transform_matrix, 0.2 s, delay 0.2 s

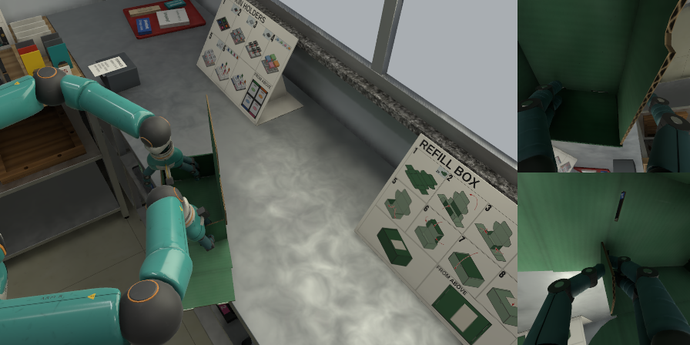R 584 -111 39, 41 11 -90, 14 97 18, 0, tips 0 -5 142, 12 9 147, -12 9 147. L 591 118 40, 15 24 -96, -94 35 -6, 119, tips 0 68 146, 12 -67 147, -12 -70 146. Base. Camera 333 -738 948, 37 59 -72, 84 -54 0
right matrix: -0.901 0.140 0.412 0.584 0.200 0.974 0.108 -0.111 -0.386 0.179 -0.905 0.039; gripper: 0.000; thumb: 0.000 -0.005 0.142; index: 0.012 0.009 0.147; middle: -0.012 0.009 0.147
left matrix: -0.319 -0.936 0.147 0.591 -0.906 0.347 0.242 0.118 -0.278 -0.056 -0.959 0.040; gripper: 0.119; thumb: 0.000 0.068 0.146; index: 0.012 -0.067 0.147; middle: -0.012 -0.070 0.146
base: 0.000 0.000 0.000

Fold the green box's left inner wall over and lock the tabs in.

right matrix: -0.905 0.146 0.399 0.584 0.201 0.975 0.099 -0.113 -0.375 0.170 -0.911 0.029; thumb: 0.000 0.011 0.134; index: 0.012 -0.010 0.138; middle: -0.012 -0.011 0.138
left matrix: -0.687 -0.702 0.188 0.598 -0.653 0.709 0.266 0.149 -0.320 0.060 -0.946 0.047; thumb: 0.000 0.067 0.146
